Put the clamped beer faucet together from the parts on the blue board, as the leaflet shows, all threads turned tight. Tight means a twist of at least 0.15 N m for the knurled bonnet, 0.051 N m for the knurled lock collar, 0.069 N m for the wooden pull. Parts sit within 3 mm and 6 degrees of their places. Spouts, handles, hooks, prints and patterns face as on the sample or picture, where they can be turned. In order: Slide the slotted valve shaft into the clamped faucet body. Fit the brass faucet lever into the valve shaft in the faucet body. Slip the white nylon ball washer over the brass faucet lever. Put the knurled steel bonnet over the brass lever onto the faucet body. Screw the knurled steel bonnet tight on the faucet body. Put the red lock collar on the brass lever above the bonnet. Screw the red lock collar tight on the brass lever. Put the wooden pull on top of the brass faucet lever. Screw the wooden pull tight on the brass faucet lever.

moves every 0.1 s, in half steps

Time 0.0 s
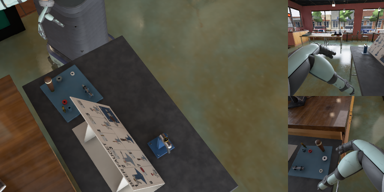C563 R403821499555566449417537459080t513490603i518589604m503590605e330796516 L490807580478562425415526546081t513510603i518411604m503411605e495858634

R498496504 L498496504
B501501498
B504505494
B509511488
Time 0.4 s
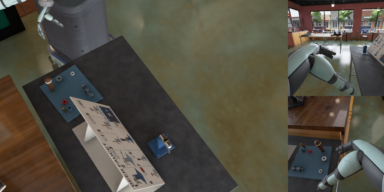C563 R402821499555566449417538460080t513490603i518589604m503590605e330796516 L490807579478563425416526547081t513510603i518411604m503411605e496858634

B513517482
B517522477
B522526471
B526531465
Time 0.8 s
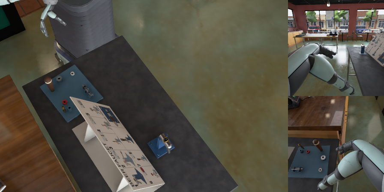C563 R406821502550566445414537466080t513490603i518589604m503590605e334795524 L499807575472562427420526554081t513510603i518411604m503411605e507858629

R500498500 L500498500 B529535461
B533539456
L502498504 B537542452
B539545449
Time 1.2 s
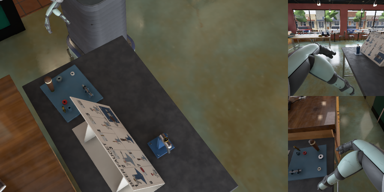C563 R410821506542566438410538479080t513490603i518589604m503590605e342795537 L513807565462562432428526564081t513510603i518411604m503411605e527858618

B541548446
B544550443
B545552441
B546553439
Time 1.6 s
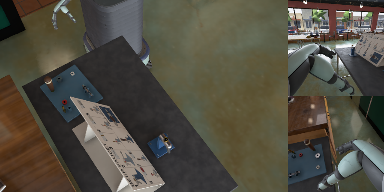C563 R416821510531566432407538495080t513490603i518589604m503590605e354796552 L528807550450562440440526576081t513510603i518411604m503411605e551858601

B547553438
B548554438
B547554439
B546553440
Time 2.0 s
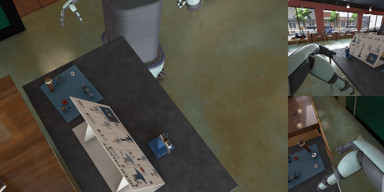C563 R424821512517567427408537513080t513490603i518589604m503590605e370796566 L541807531440562450456526586081t513510603i518411604m503411605e573858576

B545551441
B543549443
B541547446
B539545449
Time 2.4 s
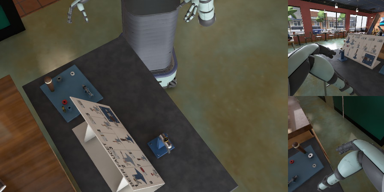C563 R431821514504566425412537528080t513490603i518589604m503590605e388796576 L550807512432562461471526592081t513510603i518411604m503411605e589858551

B536542453
B532538457
B529534461
B525530466
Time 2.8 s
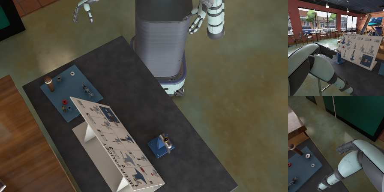C563 R436821514495567426416537539080t513490603i518589604m503590605e402796582 L554807497428562470483526595081t513510603i518411604m503411605e598858529

B521526471
B517521477
B513516483
B508510489
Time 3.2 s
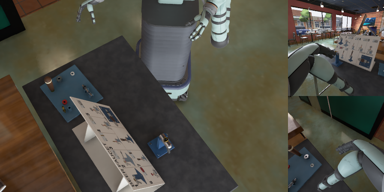C563 R439821514490567426419537545080t513490603i518589604m503590605e410796584 L556807489426562475490526596081t513510603i518411604m503411605e602858517

B504505494
B503503497
B507507494
B513513488
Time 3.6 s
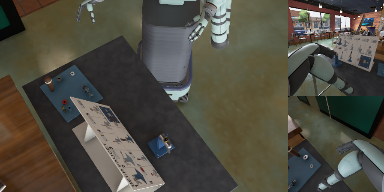C563 R439821515489566426420538546080t513490603i518589604m503590605e412796584 L554807488426563476492527596081t513510603i518411604m503411605e603858514

B520520482
B526527477
B532532473
B537536468
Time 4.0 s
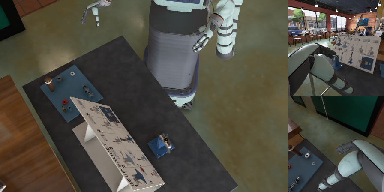C563 R445821508483566427423537552080t513490603i518589604m503590605e422795581 L559807473424562482498526596081t513510603i518411604m503411605e608858498

B541540464
B544543461
B546545460
B548547458
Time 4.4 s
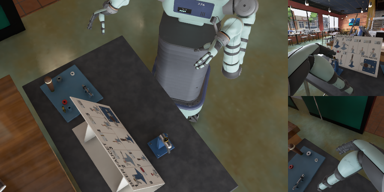C563 R453821500474566430430538561080t513490603i518589604m503590605e438796575 L561807451422562491510526596081t513510603i518411604m503411605e612858471

B549548458
B549547458
B548546459
B546544460
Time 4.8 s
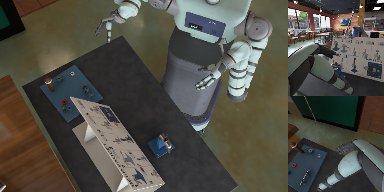C563 R460821489466567434439537569080t513490603i518589604m503590605e455796566 L561807427422562501522526594081t513510603i518411604m503411605e614858441

B542541463
B538538467
B534533471
B528528475
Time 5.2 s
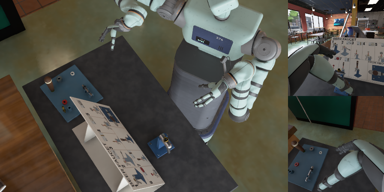C563 R465821481459567438446537575080t513490603i518589604m503590605e468796557 L559807408422562509531526591081t513510603i518411604m503411605e613858415

B522523480
B516517485
B510510491
hold
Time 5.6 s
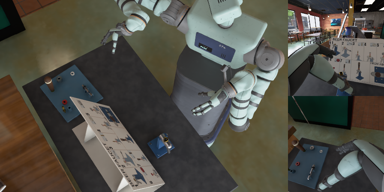C563 R466821477457567439449537577080t513490603i518589604m503590605e473796553 L558807401423562512535526590081t513510603i518411604m503411605e612858404

hold
B500500500
hold
Ri501500500
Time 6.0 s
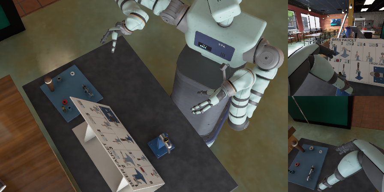C563 R465821478457566439449538577080t513490603i518589604m503590605e473796553 L557807403423563512535526590081t513510603i518411604m503411605e612858404

Rm501500500
Ri502500500m502500500
hold
hold
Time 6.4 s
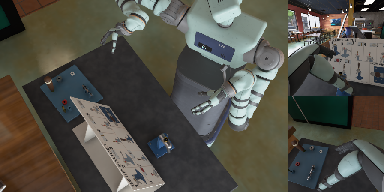C563 R466821478457566439449538577080t513490603i520589604m505590605e473796553 L557807402423562512535526590081t513510603i518411604m503411605e612858404

hold
hold
hold
R502496502498502500500
